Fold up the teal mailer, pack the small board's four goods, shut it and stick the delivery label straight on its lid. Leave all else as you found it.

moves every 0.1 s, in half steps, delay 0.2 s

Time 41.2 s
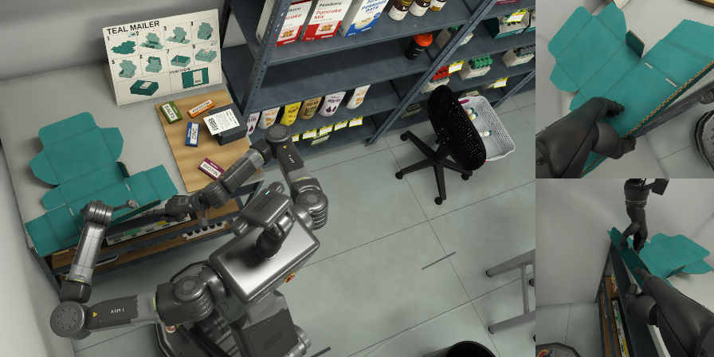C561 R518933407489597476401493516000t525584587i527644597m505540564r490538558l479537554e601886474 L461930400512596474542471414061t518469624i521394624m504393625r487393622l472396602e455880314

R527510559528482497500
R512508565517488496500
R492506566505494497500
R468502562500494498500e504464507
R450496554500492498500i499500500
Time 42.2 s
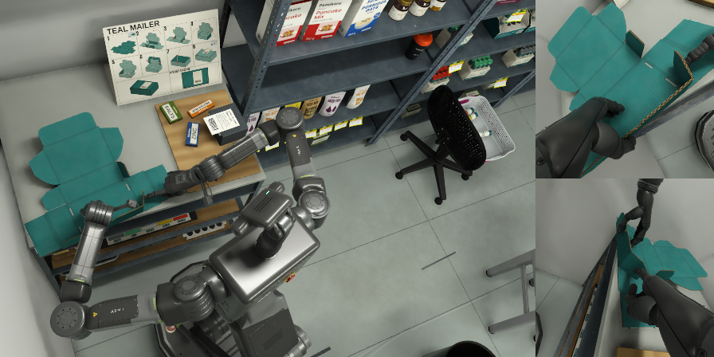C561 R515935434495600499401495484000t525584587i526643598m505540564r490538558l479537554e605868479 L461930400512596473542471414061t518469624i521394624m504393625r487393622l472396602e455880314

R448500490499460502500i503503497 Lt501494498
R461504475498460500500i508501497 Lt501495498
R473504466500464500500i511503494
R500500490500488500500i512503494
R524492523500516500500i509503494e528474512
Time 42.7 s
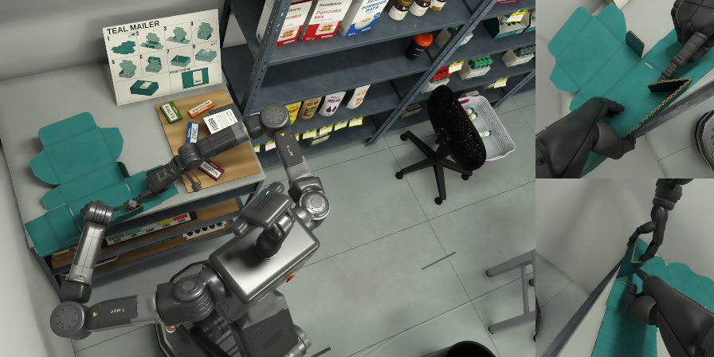C561 R501935432495600497413495452000t525584587i525645595m505540564r490538558l479537554e591862476 L461930400512596474542471414060t519468624i521394624m504393625r487393622l472396602e455880314

R543478541500532500500i505504494
R554464544500534498500i496505494
R563446538501526496500i488505493
R572428531503518495500i491501499
R575418527502512493500i496498503
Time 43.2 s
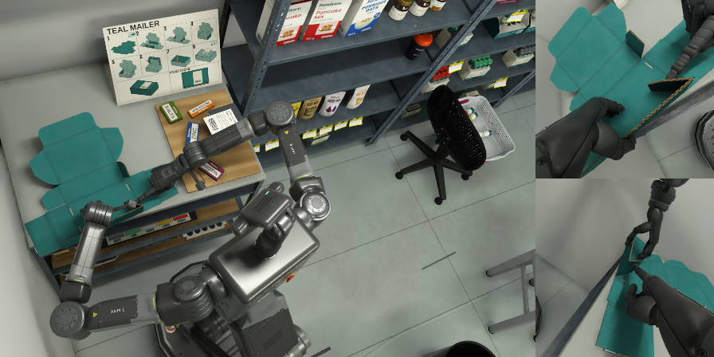C561 R507931436495600498408495460000t525584587i534648591m505540564r490538558l479537554e597857478 L461930400512596474542471414060t519468624i521394624m504393625r487393622l472396602e455880314

R570422524500510494500i501498503e577444503
R545450515e549462500
R518480508i501500500e521486501
hold
Ri501499501
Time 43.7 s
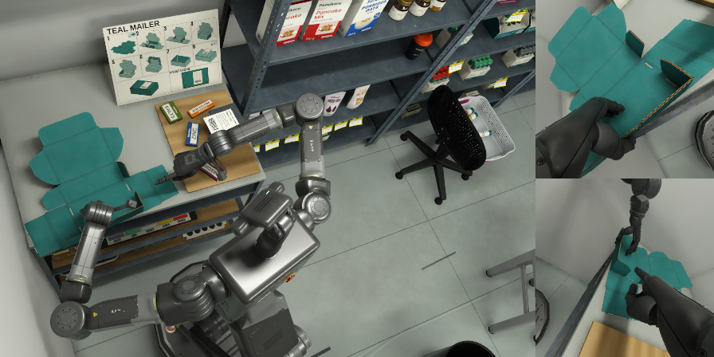C561 R523915442498600500404498471000t525584587i526646594m505540564r490538558l479537554e616845480 L461930400512596474542471414060t519468624i521394624m504393625r487393622l472396602e455880314

hold
Ri500500499
R496500501502500500500i500502497
R485492500514496505500i500503496 L502522500490498492500
R475486498523492509500 L504520499490496492500
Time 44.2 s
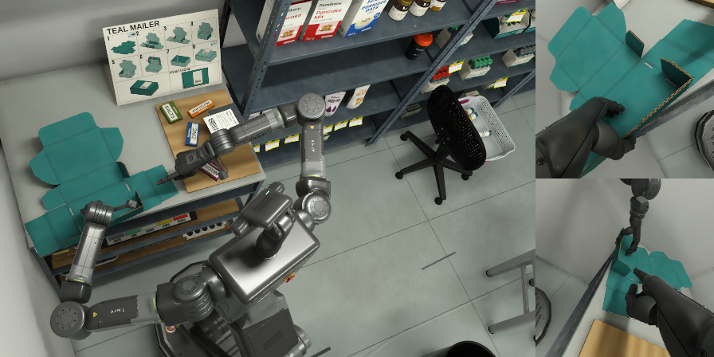C561 R525914442499600500404499471000t525584587i527643598m505540564r490538558l479537554e617845480 L461930400512596474542471414060t519468624i521394624m504393625r487393622l472396602e455880314

R468482496530488513500 L504518499490496494500
R468482496532488513500 L504516499490496494500
R470482495532488513500 L504514501490496494500
R470482495533488515500 L504512501492496494500
R470482497533488515500 L504510501492496494500
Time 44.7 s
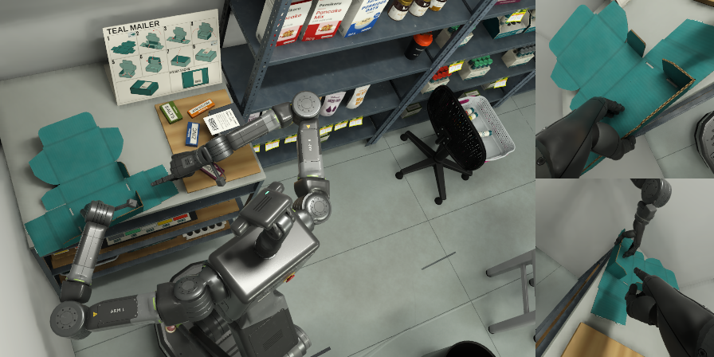C561 R519910441491598518407498464000t525584587i527645596m505540564r490538558l479537554e611842480 L461929400513596474544471415060t519468624i521394624m505392625r487393622l472396602e455880314

R470482497531490515500e469488493 L504510501492496494500
R470482497531490515500e467490492 L505508503493494496500
R472484495530488513500 L505506503t500502502
R472484495532488513500 L505504503495496497500
R472482495533488515500 L504504501495496497500
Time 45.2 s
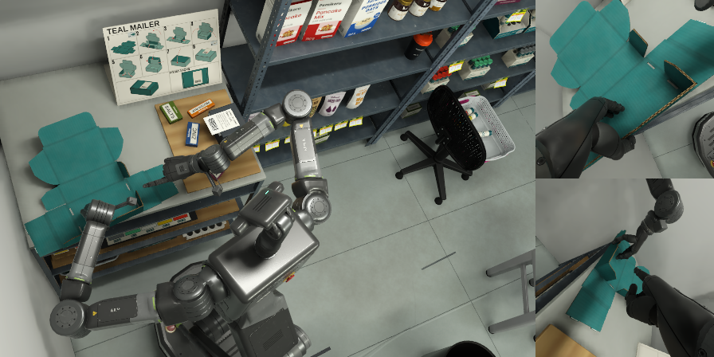C561 R511905441477588543411498455000t525584587i527645596m505540564r490538558l479537554e603840478 L461929400515595473547469417060t519468623i521394624m505391625r487393622l472396602e455881315

R472482497533490515500 L504502501497494497500
R474484496530490513500 Lt501495499
R483490498519492510500 L502502501t501493498
hold
hold
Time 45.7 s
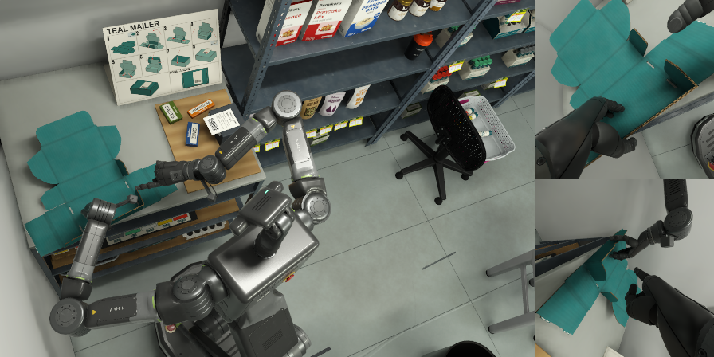C561 R503901440463570561415502447000t525584587i527645595m505540564r490538558l479537554e595840476 L462929401516595473549469419066t518471626i521394624m505386625r487393622l472396602e455881316

Ri500501499 L502502500498498499500
hold
hold
hold
Ri500499500
R506500499
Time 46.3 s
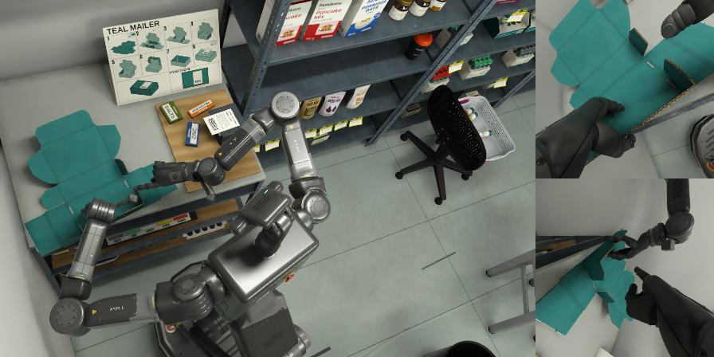C561 R502900440461567563416502445000t525584587i527646594m505540564r490538558l479537554e594841476 L462929401517595473550469419062t519466624i521394624m505385624r487393622l472396602e455881316

Ri500498502
hold
R502498500
hold
hold
Lt501488498i500499500m499511502r500507501l500508504
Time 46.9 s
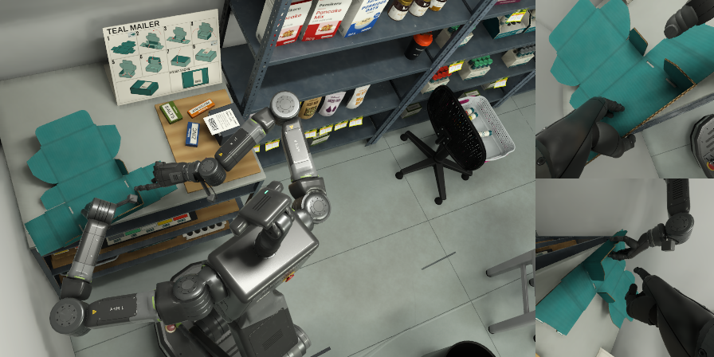C561 R502900440461567563416502445000t525584587i527644597m505540564r490538558l479537554e594841476 L462929401517595473550469419062t519466624i521394624m505385624r487393622l472396602e455881316

Lt502480494i500508502m499514502r499517503l498512506
Lt502482495i501517504m499513502r498517503l496515506
Li503517504r496517501l497515505
Li503517502m499500500r498517500l498515504
Li501517501m499499500r500517499l499515502
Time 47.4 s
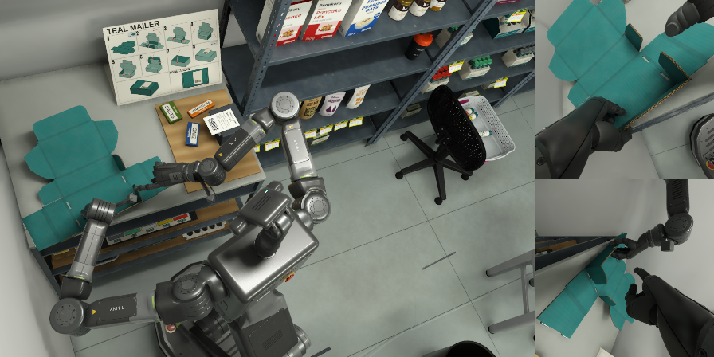C561 R502900440461567563416502445000t525584587i527644597m505540564r490538558l479537554e594841476 L462929401517595473550468419031t521450620i522409628m504398626r486409624l469409609e455881316

Lt500497499i499517500r502516498l500515501
Lt500495498i498517499m500498499r502516497l502515500
Lt500494498i498517499m500496499r502515496l504514499
R504498499 Lt500493497i498517498r502515495l505513498
hold
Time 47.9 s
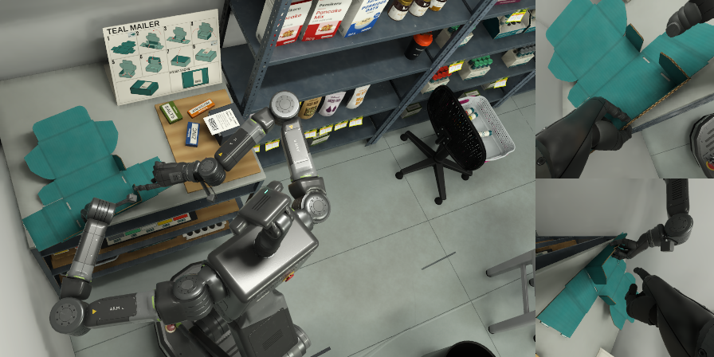C561 R502900440461567563416502445000t525584587i527644597m505540564r490538558l479537554e594841476 L462929401517595473550468419023t521449620i523425630m504398626r486431623l468430611e455881316

hold
Li500506499m500501500r502514493l504510496
Lm500504500
Rt499499502i500498502m500500501 Lm499506500l504508496
Rt497487517i499490511m500498513r500500501 Lt500488494m499506500r501508497l502505496
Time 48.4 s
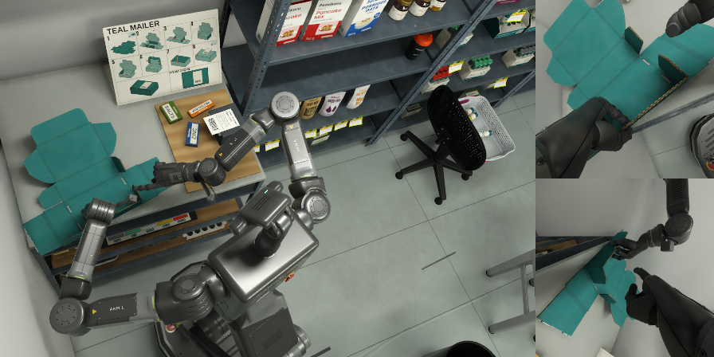C561 R502900440461567563416502445000t525584587i527644597m505540564r490538558l479537554e594841476 L462929401517595473550468419023t521452622i522433629m504396625r487440620l474445609e455881316

Rt491458535i498482517m500509540r500500502l500501501 Lr500504498l502504497
Rt490428536i497468523m500541557r500501505l500500501 Lm500502500r500503499l501504497
Rt490420520i498475516m502565547l500501504
Rt497441504i499484509m501558523
Rt500467496i500491504 Li499507499r501504498l501502497
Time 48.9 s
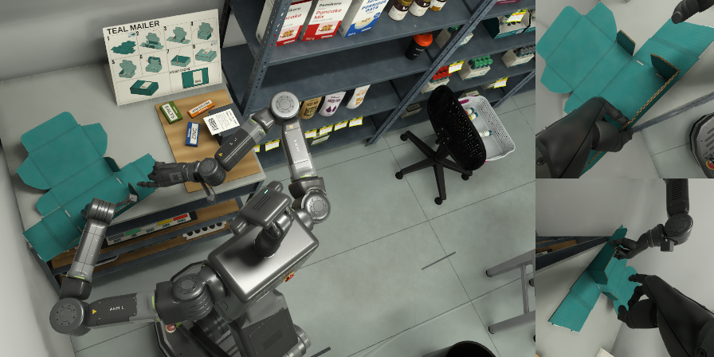C561 R502900440461567563416502445022t518549620i525626614m505547603r490538560l479538555e594841476 L462929401517595473550468419020t521453622i522435629m503403625r487446617l478455603e455881316

Rm500511499r500501501 Lr501507497
Rr500501501l500501501 Lr501508495
Rr500501501 Lr501509495
Rm500501500r500501501 Li500505499m501515500l501500500
Rr500501501 Lm500513501r502507496
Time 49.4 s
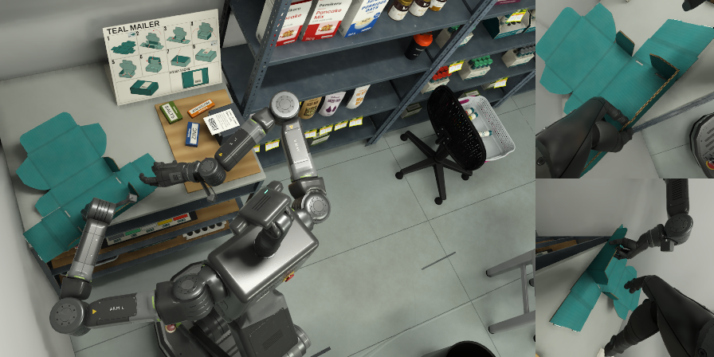C561 R502900440461567563416502445096t515488623i524606624m506606625r490539564l479539559e594841476 L462929401517595473550468419020t521454622i522435629m503403625r487447616l478457600e455881316

Rr500501501 Lm500512501l501502498
Lm500516497
Rr500500501 Lm501516496
Lm501515496r500507497
Lm501514494
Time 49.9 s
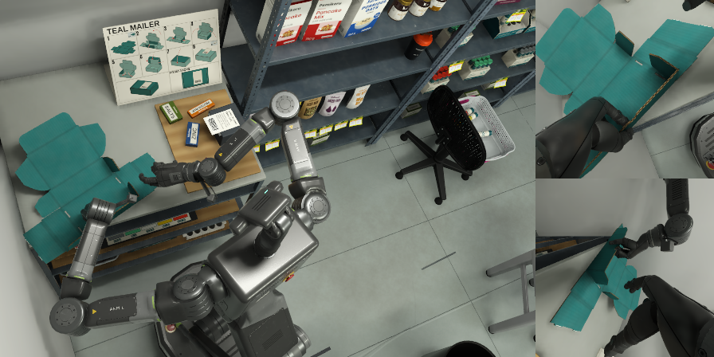C561 R502900440461567563416502445096t515488623i524606624m506606625r490540566l479539559e594841476 L462929401517595473550468419010t522454622i522436629m503424625r489448616l479458599e455881316

Lm500514494r500506497
Li500505499m500514493
hold
Li500507499m501512492
Li500505499l501501499
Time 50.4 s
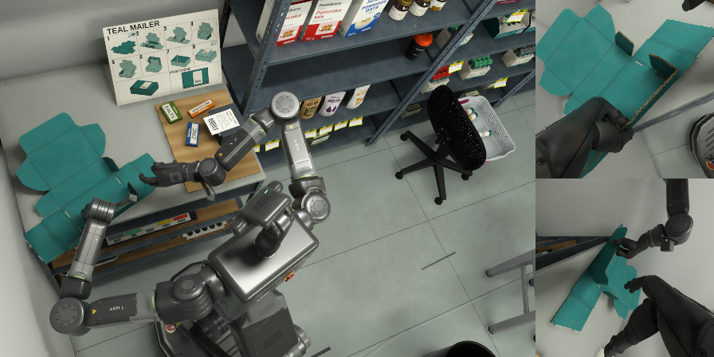C561 R502900440461567563416502445096t515488623i524606624m506606625r490540566l479539559e594841476 L462929401517595473550468419000t521455622i522437629m504443617r488449616l479458599e455881316

Li500504499l501501498
Lt499485493m501509494r501505497
Lr501506496
R494500501t500505501i500490501m500494500 Lr501507496
R479506505502496501500t500511501i500485501m500489500
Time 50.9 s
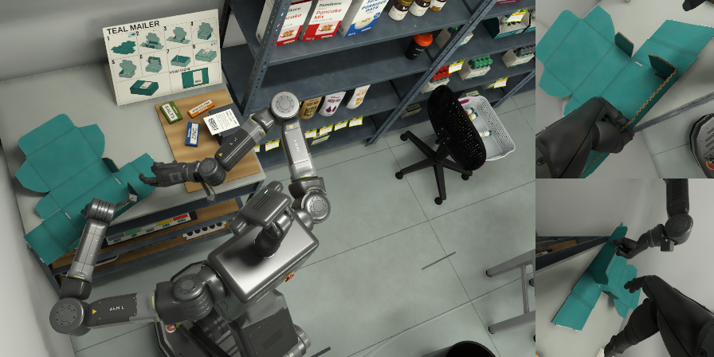C561 R502900440461567563416502445096t515488623i524606624m506606625r490540566l479539559e594841476 L462929401517595473550468419000t522456623i523439628m505446615r488452614l480460597e455881316

R467510508503494503500t500511501i500485501m500488500
R461512510503494503500t500513500i500488500m500488500
R461510510503494503500t500512500i500487500m500488500
R461510510503492503500t500513500i500488500m500488500e477508491
R463510509503492505500t500513500i500494500m500488500
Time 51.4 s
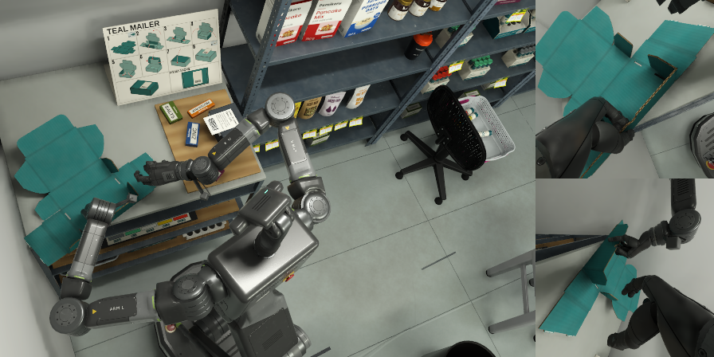C561 R495902442458565563418502443072t515502624i524587625m506592625r490540566l479539559e591843475 L462929401517595473550468419000t522457623i523439628m505446615r488453613l480460596e455881316

R463510509503494505500t500511500i500495500m500489500
R463510509503494503500t500504500m500498500
R461508510503494503500t501515498i499489499m500493498r500500498l500500498
R461510508503492505500t500501500i500499500m500498500r499500500l501500500
R463510509503492505500t500510498i499495499m500492498r500500499
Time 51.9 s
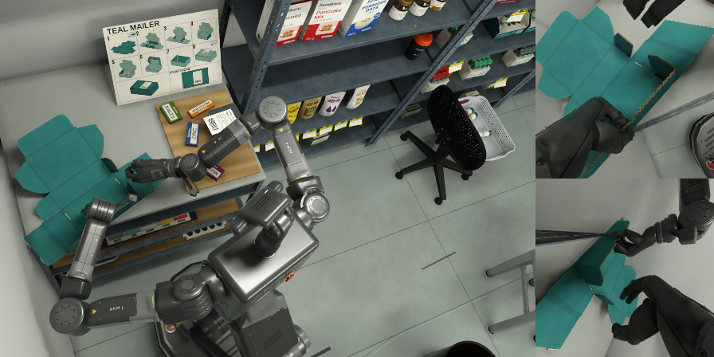C561 R485905444452562562421501438045t515517624i524576625m506578625r490540566l479539559e586846474 L462929401517595473550468419000t522457623i523439628m505446615r488453613l480460596e455881316

R461508510503492505500t499495501i500504501m500501501r500500501l500500501
R463510509503494503500
R463510509503494503500
R463508507503494503500t500497500
R471506507501494504500
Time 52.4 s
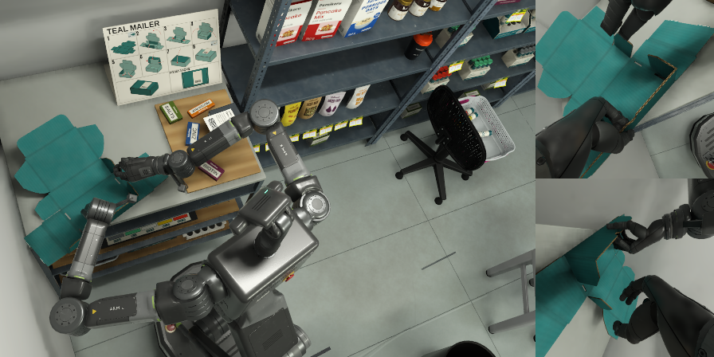C561 R474908447447559561425501434039t515520624i523574626m506575625r490540566l478539559e581850472 L462929401517595473550468419000t522457623i523439628m505446615r488453613l480460596e455881316

R486502503
R499498502
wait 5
R504496499
hold
R502496500
hold
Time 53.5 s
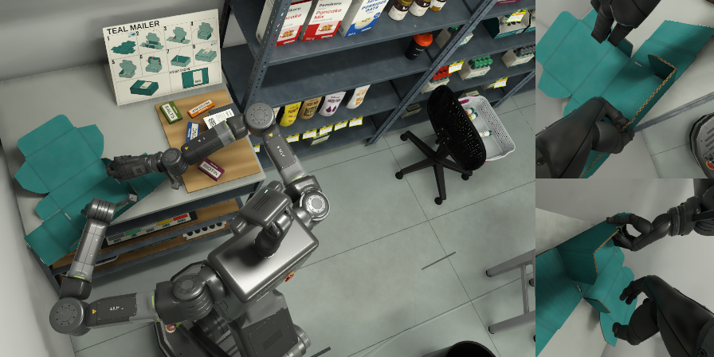C561 R469910448444558559427500431041t515518624i523575626m506575625r490540566l478539559e578852470 L462929401517595473550468419000t522457623i523439628m505446615r488453613l480460596e455881316

hold
R489524507500498500500 L502500500
R479546514500496500500e483534492
R475554517500496500500e479540489 L502504500i500505499
R479542516e483534490 Li500504499
R485536516 L502502500
R489532513 L504502499
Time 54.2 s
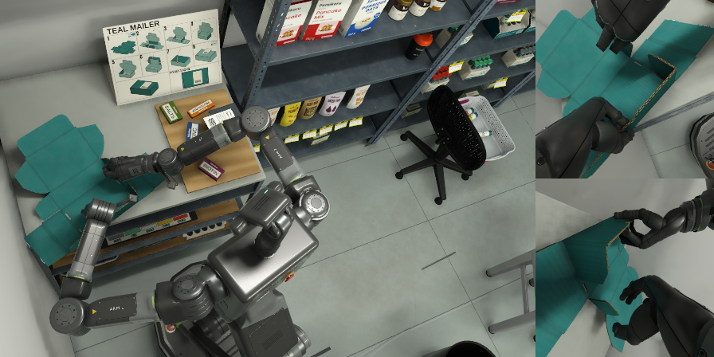C561 R465917450443558558429500430041t515518624i523575626m506575625r490540566l478539559e575857469 L462930401517595473550468419000t522457623i523440628m505446615r488453613l480460596e455881316

R494518508
R499506502
hold
hold
Rt500505500i500493499m500495500
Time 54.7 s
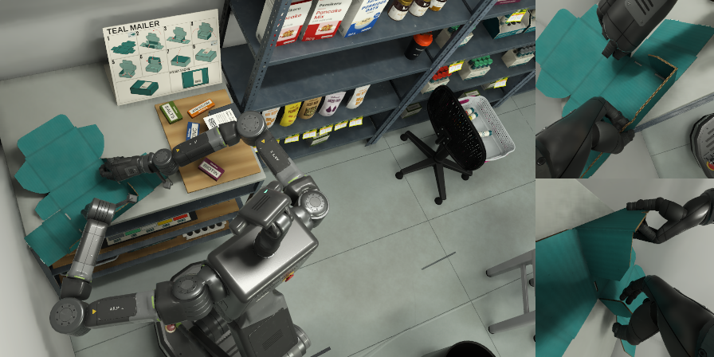C561 R462923452443558558429500430041t515518624i523575626m506575625r490540566l478539559e573863468 L462930401517595473550468419000t522457623i523440628m505447614r488454613l480460596e455881316

R502498500
Rt500505500m500495500
Rt500504500i500496500m500495500
Rt500503500i500496500m500495500
Rt500503500m500495500
Rt500504500i500496500m500495500
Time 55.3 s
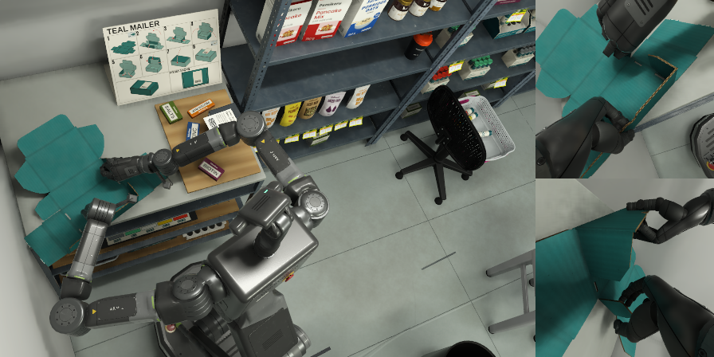C561 R462923452443558558429500430030t515524624i523568625m506569625r490540566l478539559e573863468 L462930401517595473550468419000t522457623i523440628m505447614r488454613l480460596e455881316

Rt500504500i500496500m500495500
Rt500504500i500496500m500495500
Rt500504500i500496500m500495500
Rt500504500i500496500m500495500
Rt500504500i500496500m500495500
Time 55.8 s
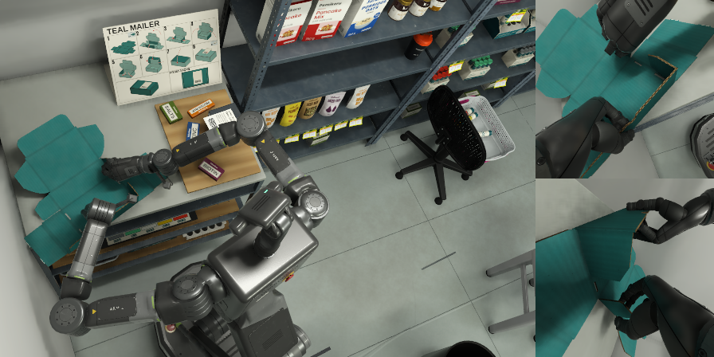C561 R462923452443558558429500430016t515530624i523561625m506561625r490540566l478539559e573863468 L462930401517595473550468419000t522457623i523440628m505447614r488454613l480460596e455881316

Rt500504500i500496500m500495500
Rt500504500i500496500m500495500
Rt500504500i500496500m500495500
Rt500504500i500495500
Rt500505500m500499499
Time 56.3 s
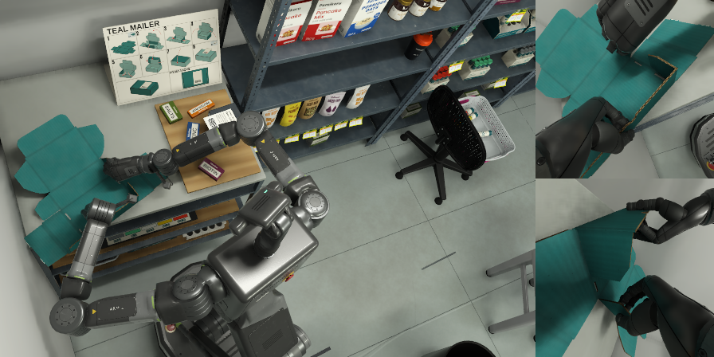C561 R462923452443558558429500430005t515535624i523556625m506554626r490540566l478539559e573863468 L462930401517595473550468419000t522457623i523440628m505447614r488454613l480460596e455881316

Rt500504498i500499499m500498498
Rt501509496i499497498m499495497r500500498l501500498
Rt501513495i498495497m499493497r500500497
Rt501512496l501500497
Rr500500497
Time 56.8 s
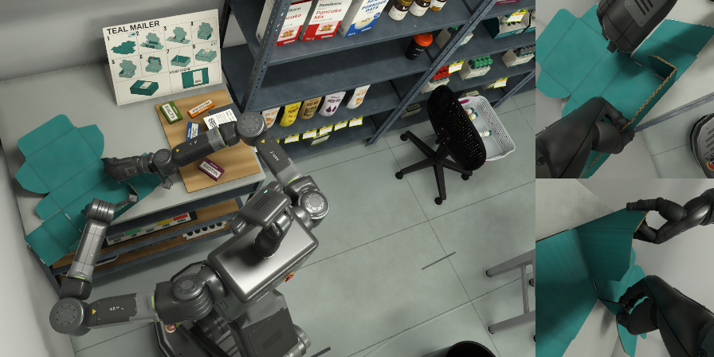C561 R462923452443558558429500430000t515537624i524553625m506551625r490540565l479539558e573863468 L462930401517595473550468419000t522457623i523440628m505447614r488454613l480460596e455881316

Rm500495497r500500497l501500498
R502496500l501500498
Rr500500497l500500498
R500498498
Rr500501497l500500498
hold
